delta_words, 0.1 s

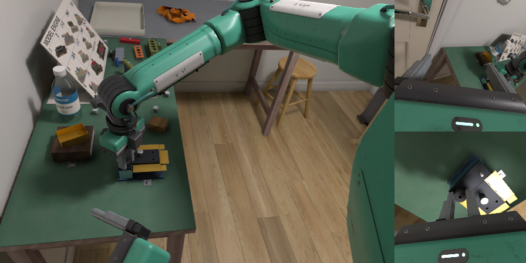R -125 589 492, 0 100 0, 46 0 89, 22. L -119 395 158, -77 40 50, 38 -35 86, 110. Base. Camera 1379, 7 69 72, 99 -10 0

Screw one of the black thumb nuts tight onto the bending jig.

R right 0 cw 4 close 10 L right 0 tipaway 0 B500500500
